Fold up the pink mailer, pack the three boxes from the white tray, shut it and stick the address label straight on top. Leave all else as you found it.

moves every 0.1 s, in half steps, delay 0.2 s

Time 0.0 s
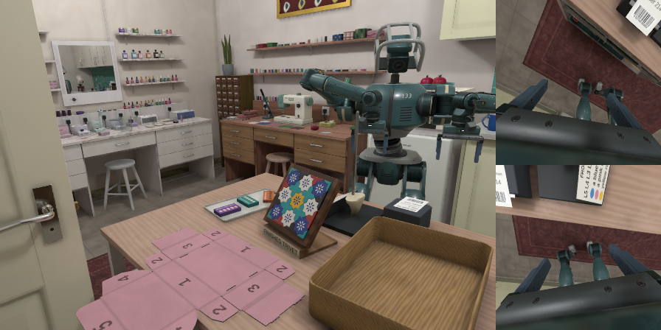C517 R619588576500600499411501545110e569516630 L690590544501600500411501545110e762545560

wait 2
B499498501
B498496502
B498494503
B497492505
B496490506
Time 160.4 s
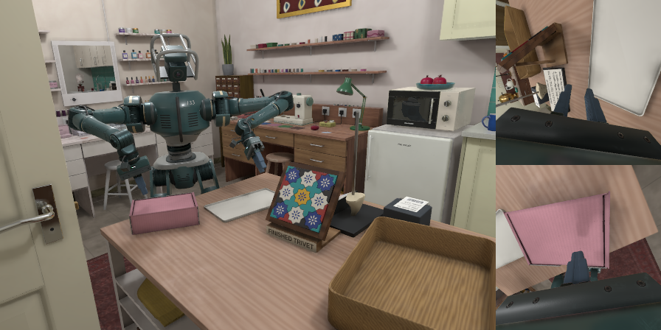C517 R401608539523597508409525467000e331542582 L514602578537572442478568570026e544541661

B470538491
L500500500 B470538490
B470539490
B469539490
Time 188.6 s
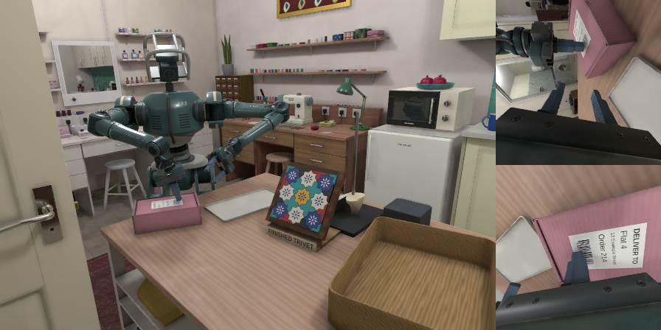C517 R430618539524597507406524475000e352547570 L459601556460533415545588513050e535552644

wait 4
L502502499
hold
hold
hold
R503496501501498502500
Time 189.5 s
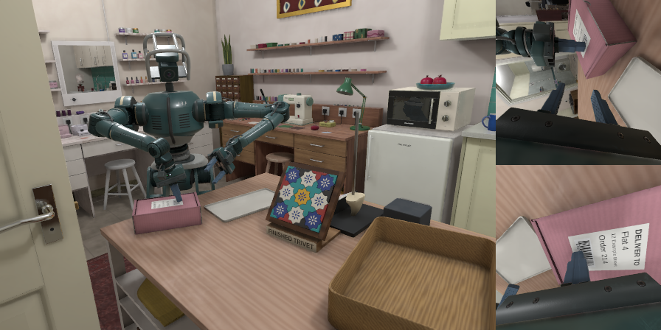C517 R430618539524597506406525475000e352548570 L459601556460533415545588513050e535552644

R507486501
R515488504
R516500506
R511512504
R503518501
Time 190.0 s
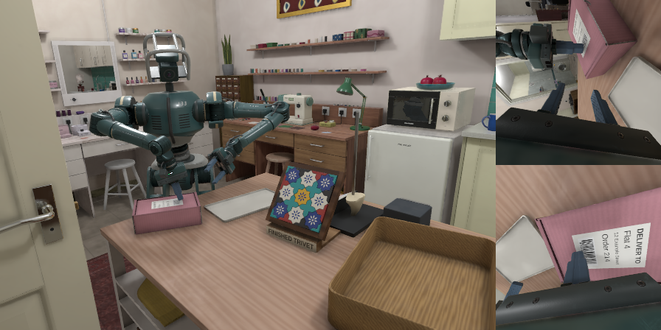C517 R431616539523597507406524474000e354547570 L459602556460533415545588513050e535552644

R500514500
hold
hold
R474472497
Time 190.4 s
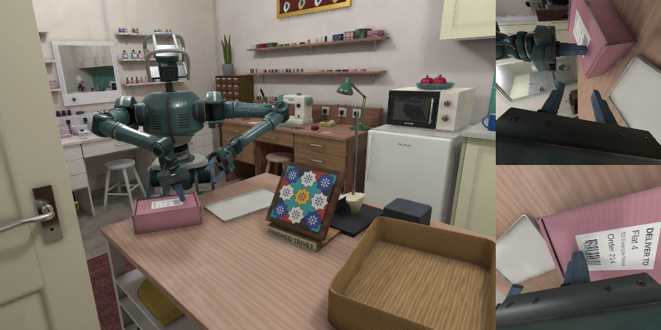C517 R433618540523597506406524474000e355548570 L459601557460533415545588513050e535552644

R447438496500500500540e444454498
R421438497500500500540e421450502
R404462503500500500540
R397478502502500499540
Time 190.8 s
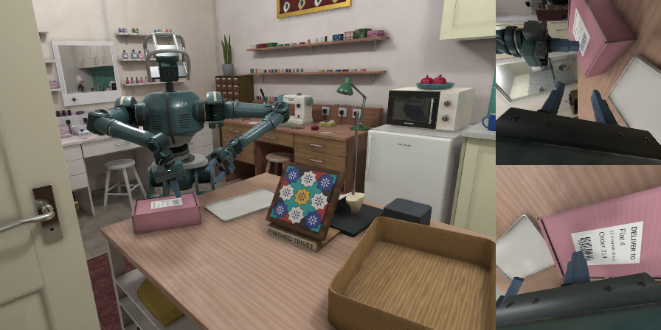C517 R427612539523597506406524474000e349543570 L459602556460533415545588513050e535552644

R394484501502500499533
R393486504
R393486504
R395486503e420490533
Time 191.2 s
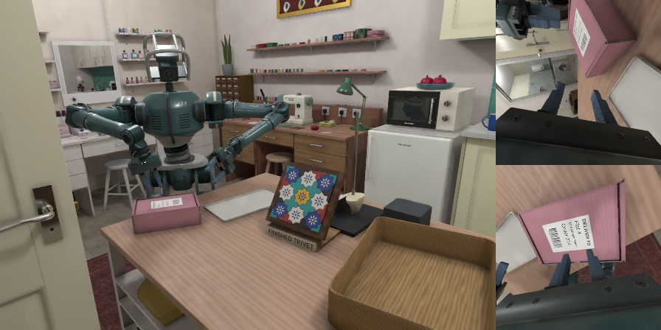C517 R402605540524597506407525474040e322538574 L459601556460533415545588513050e535552644

R400486503e427490537
R422490503
R450494501
R476498500
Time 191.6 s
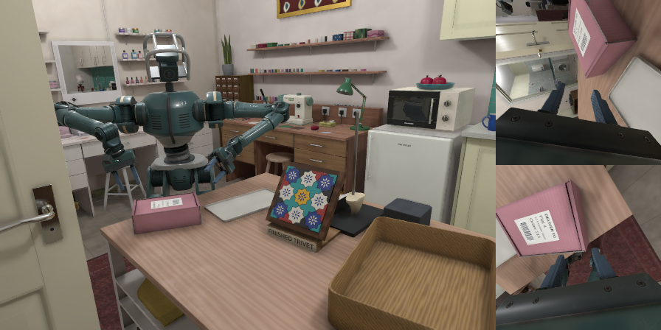C517 R379602540524597506407525474050e306537582 L459601556460533415545588513050e535552644

hold
hold
R502500499
hold
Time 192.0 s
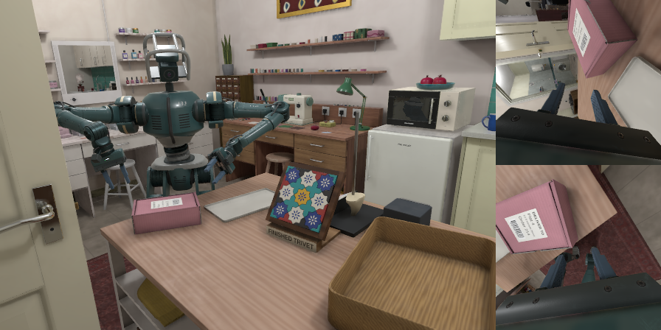C517 R375601541524597506407524474050e304537583 L459601556460533415545588513050e535552644

hold
hold
hold
hold
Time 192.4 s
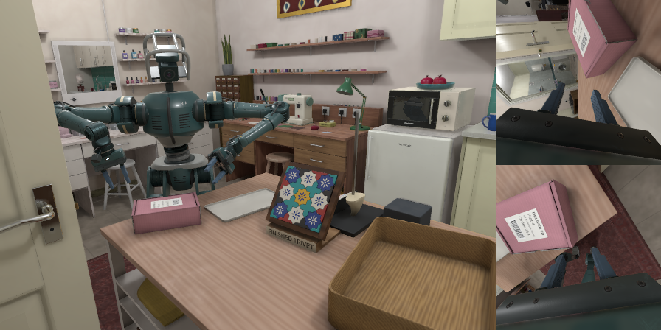C517 R375601541523597507407524474050e304537583 L459601556460533415545588513050e535552644

hold
hold
hold
hold
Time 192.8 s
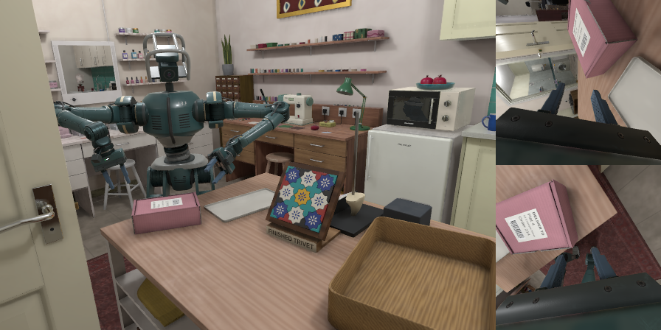C517 R375601541523597507407524474050e304537583 L459601556460533415545588513050e535552644

done
